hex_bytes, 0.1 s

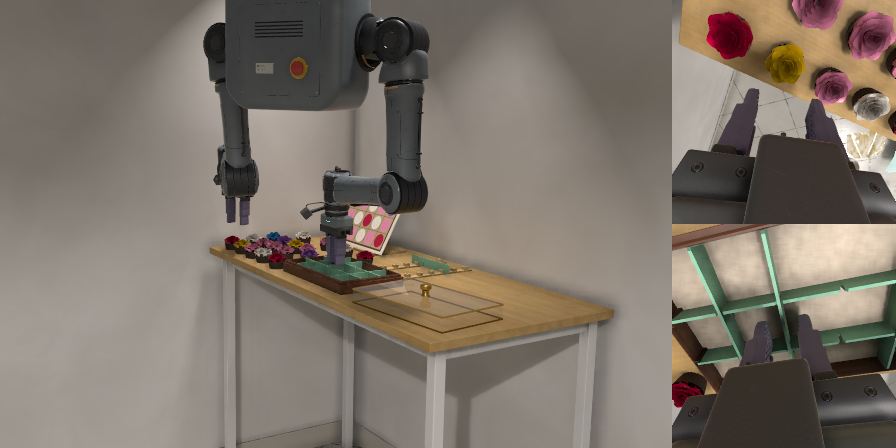R 6 471 2245, 0 100 0, 51 0 -86, 30. L -296 412 2532, 0 100 0, 73 0 -68, 50. Base. Camera 1299, 0 16 99, 100 -1 0

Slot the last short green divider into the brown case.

8828177A88018028AFAE680080080080080080076D800800800
